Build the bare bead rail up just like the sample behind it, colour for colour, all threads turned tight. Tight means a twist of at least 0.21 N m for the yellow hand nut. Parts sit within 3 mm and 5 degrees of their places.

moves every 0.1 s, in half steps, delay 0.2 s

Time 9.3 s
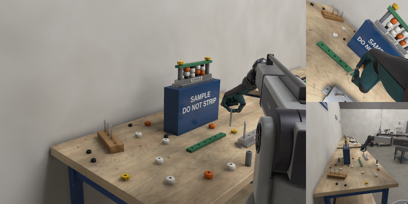C516 R587598554500600500422500563000t518538604i520556604m507533573r492529566l483531559e606548515

R583504498500502500500
R557510499
R530512498
R510508498
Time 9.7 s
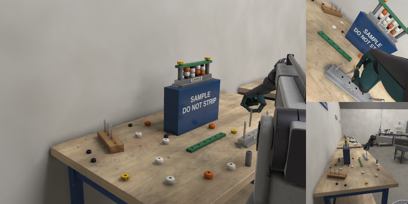C516 R609598554500600500423499564000t518538604i520556604m507533573r492529566l483531559e624548516

hold
R496498501
hold
hold
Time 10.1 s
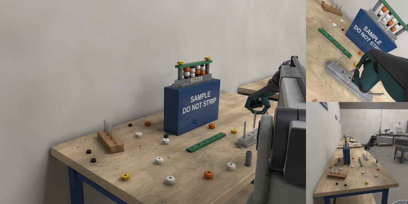C516 R613600554500600500423500564000t518538604i520556604m507533573r492529566l483531559e628550515

hold
R496498499
R494496499
hold
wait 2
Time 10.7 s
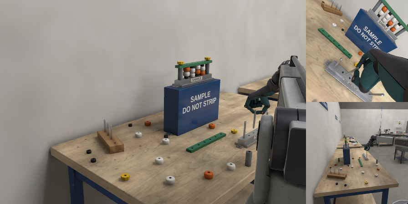C516 R613600554500600500423500564000t518538604i520556604m507533573r492529566l483531559e628550516

R490510500
R482520502
R480522500
R482522500
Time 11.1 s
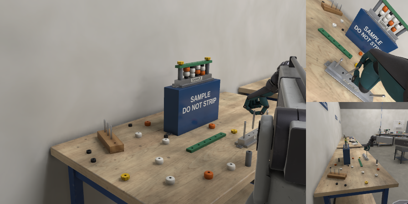C516 R612601555500600500423500564000t518538604i520556604m507533573r492529566l483531559e627550516

R490520500
R496518501
R496516503
R495514505
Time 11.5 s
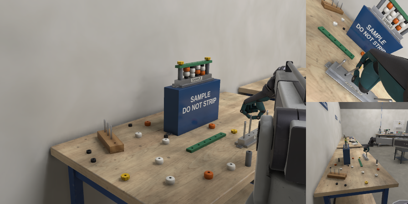C516 R609606555500600500423500564000t518538604i520556604m507533573r492529566l483531559e624555516

R496512503
R498510500
R498504498
hold
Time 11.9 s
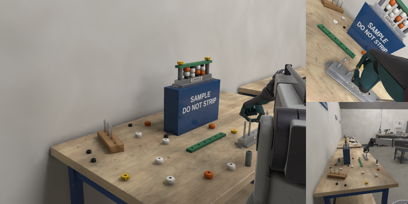C516 R609609555500600500423500564000t518538604i520556604m507533573r492529566l483531559e624558516

hold
hold
R498504500
R498510500i500497498m500500499
R498514500t500501499i500499499m500500499r500500499
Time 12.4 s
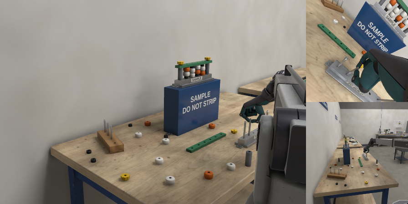C516 R609610555500600500423500564000t518538604i520556604m507533573r492529566l483531559e624558516

R498512498t500499500i500501500m500500501r500499500
R496506499m500500501r499500500
Rt500498500i500501500r500500499
Rr500500499
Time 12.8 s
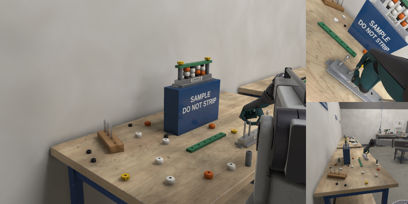C516 R609613555500600500423500564000t518537604i519557604m507533573r492528567l483531559e624561516

Rt500496500i500503501
Rt500494501i499507501m500501503r500500503l500500502
Rm500502505r499502505l500499505
Rt500498500m500502510r499501505l499501508
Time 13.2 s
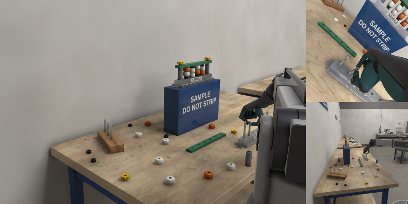C516 R609613555500600500423500564000t518535604i519558604m507533574r492528567l483531559e624561516

Rm500500507l499501506
R498498498m500501506r500501503l500501504
R498486498r500501503
R494472499m500501503r500501503l501501502
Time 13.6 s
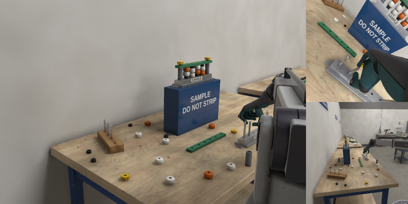C516 R609613555500600500423500564004t518531604i518564605m507534583r492530573l482531566e624561516

R473458499m499501503r500501503l500501502
R448450496r500501503l500501502
R421452493l500501502
R405458492m500501500l500501503
